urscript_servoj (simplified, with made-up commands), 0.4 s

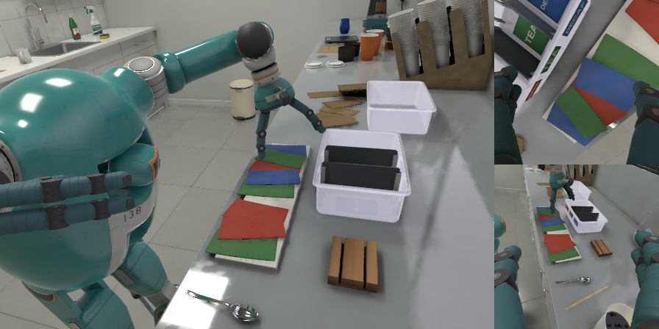R joints 26 58 57 130 127 -87 66, 308 -274 293, 41 87 -29, 91 -34 25, 126, tips 0 -75 146, 12 74 147, -12 74 147. L joints 99 74 -55 127 -91 95 -73, 447 190 130, 31 2 -95, -81 -51 -28, 126, tips 0 75 145, 12 -74 147, -12 -74 146. Torso joints 439. Base. Camera 575 -499 482, -28 81 -51, 96 29 -8
right: servoj([0.4557, 1.0193, 0.9992, 2.2708, 2.2210, -1.5231, 1.1488])
right: rq_move(0)
right: set_thumb([0.000, -0.075, 0.146])
right: set_index([0.012, 0.074, 0.147])
right: set_middle([-0.012, 0.074, 0.147])
left: servoj([1.7213, 1.2902, -0.9678, 2.2128, -1.5951, 1.6609, -1.2809])
left: rq_move(0)
left: set_thumb([0.000, 0.075, 0.145])
left: set_index([0.012, -0.074, 0.147])
left: set_middle([-0.012, -0.074, 0.146])
set_torso([0.439])
set_base([0.000, 0.000, 0.0000])

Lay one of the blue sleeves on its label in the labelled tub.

right: servoj([0.4542, 1.0174, 0.9976, 2.2711, 2.2196, -1.5237, 1.1476])
left: servoj([1.7165, 1.3020, -0.9868, 2.2604, -1.4776, 1.6913, -1.4873])
left: set_thumb([0.000, 0.076, 0.146])
set_base([0.000, 0.000, -0.0001])
